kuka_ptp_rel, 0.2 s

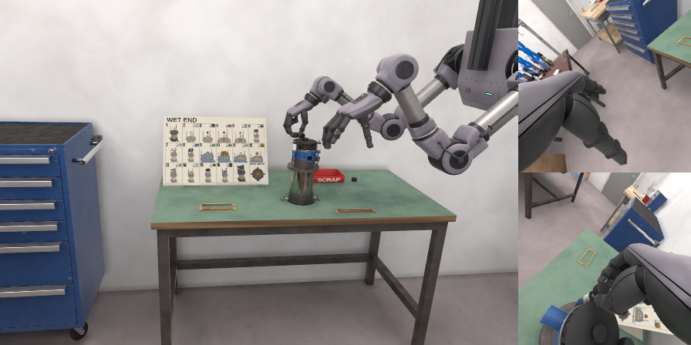R joints 34 8 90 11 -87 -4, 633 -314 309, 0 0 -100, 100 9 0, 18, tips 14 30 124, 22 63 125, 5 62 125, -12 43 56, -28 40 50. L joints 39 3 105 3 -107 1, 590 285 412, 0 0 -100, -100 0 0, 96, tips 15 12 123, 26 -105 124, 5 -106 125, -16 -106 122, -40 -102 103. Torso joints 518. Base. Camera 900 1314 653, -7 -95 -30, -100 6 4

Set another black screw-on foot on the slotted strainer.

R: PTP_REL {A1 -0.64, A2 -0.06, A3 -0.75, A4 -0.06, A5 1.39, A6 -0.18}
R: GRIP(3.0)
